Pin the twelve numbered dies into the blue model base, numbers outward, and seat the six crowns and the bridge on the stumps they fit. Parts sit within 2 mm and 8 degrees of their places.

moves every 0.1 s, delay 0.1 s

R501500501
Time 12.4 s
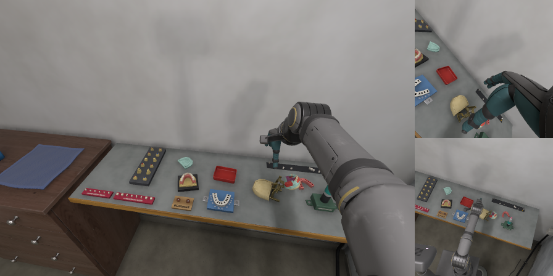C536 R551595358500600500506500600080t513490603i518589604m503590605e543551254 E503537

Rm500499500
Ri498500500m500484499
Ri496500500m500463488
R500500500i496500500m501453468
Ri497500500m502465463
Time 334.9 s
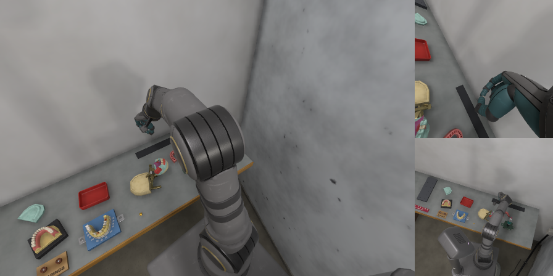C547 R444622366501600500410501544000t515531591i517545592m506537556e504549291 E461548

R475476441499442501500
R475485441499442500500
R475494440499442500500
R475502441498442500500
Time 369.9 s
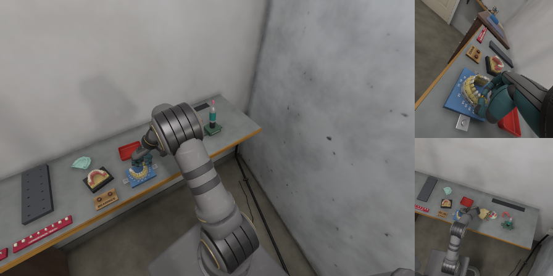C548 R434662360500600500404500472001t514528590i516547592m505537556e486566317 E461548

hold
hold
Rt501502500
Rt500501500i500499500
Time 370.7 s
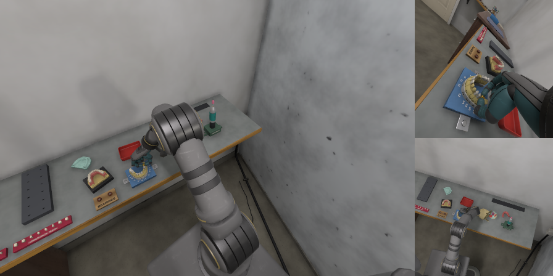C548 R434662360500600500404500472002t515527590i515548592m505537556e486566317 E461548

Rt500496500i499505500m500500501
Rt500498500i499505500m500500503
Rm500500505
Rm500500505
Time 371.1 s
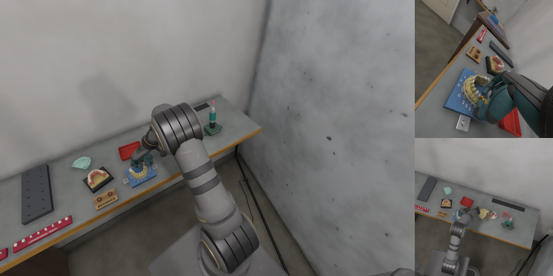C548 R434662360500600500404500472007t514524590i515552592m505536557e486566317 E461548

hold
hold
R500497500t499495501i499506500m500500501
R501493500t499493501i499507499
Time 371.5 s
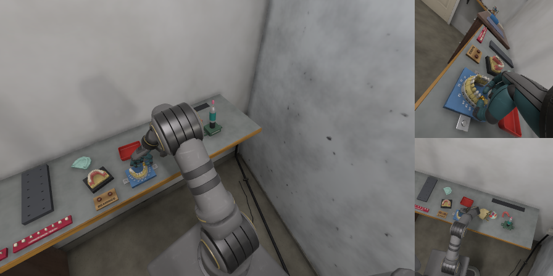C548 R434662360500600500404500472008t514524590i515554592m505536562e486566317 E461548

R501485500
R501478500t500498500i500502500
R500470501
R500466501
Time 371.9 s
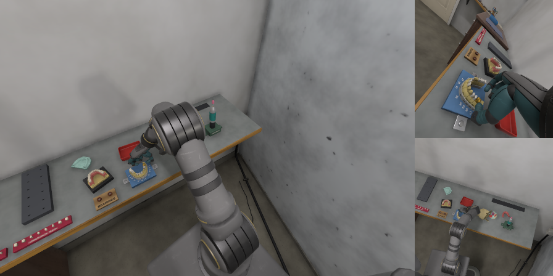C548 R434658360500600500404500472017t514518591i514561591m505536562e486564316 E461548

R500468500
R500474500
R500483500
hold
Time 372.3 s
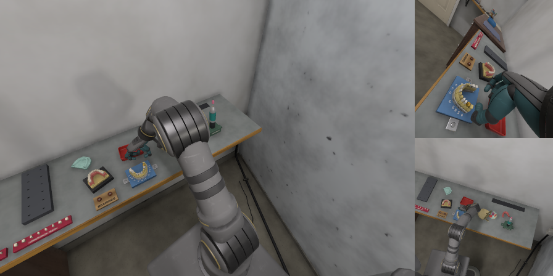C548 R434649360500600500404500472017t514518591i514561592m505536562e488561312 E461548

hold
hold
hold
hold
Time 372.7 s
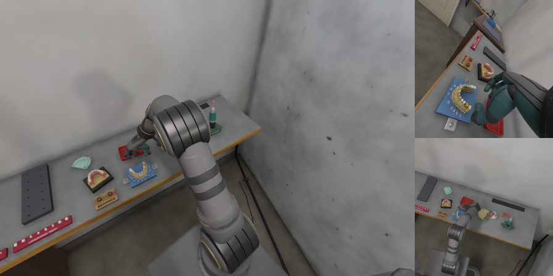C548 R434647360500600500404500472017t514518591i514561592m505536562e489560311 E461548

hold
hold
hold
hold
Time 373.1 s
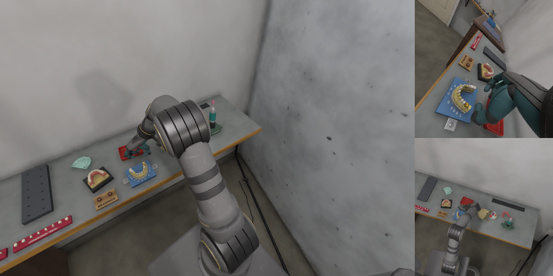C548 R434648360500600500404500472017t514518591i514561592m505536562e489560311 E461548

hold
hold
hold
hold
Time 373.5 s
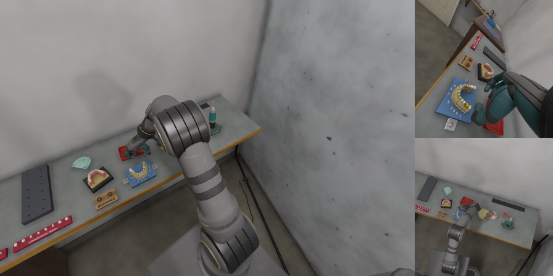C548 R434648360500600500404500472017t514518591i514561592m505536562e489560311 E461548

done
